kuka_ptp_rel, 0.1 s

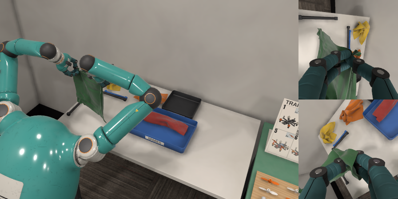R joints 155 69 -63 122 102 -102 -138, 430 -102 320, 61 5 -79, -53 -71 -46, 0, tips 0 -2 145, 12 1 146, -12 5 148. L joints 153 66 -62 120 -81 102 88, 436 83 316, 61 -6 -79, 79 -2 62, 0, tips 0 5 145, 12 -3 146, -12 -3 146. Torso joints 316. Base. Camera -546 -745 1163, 71 29 -64, 42 -91 5

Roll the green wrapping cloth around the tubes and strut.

R: PTP_REL {A1 -0.10, A2 0.11, A3 0.11, A4 0.07, A5 -0.10, A6 0.16, A7 -0.40}
R: GRIP(0.4)
L: PTP_REL {A1 0.15, A2 0.20, A3 0.32, A4 0.54, A5 0.40, A6 -0.07, A7 1.58}
L: GRIP(0.5)
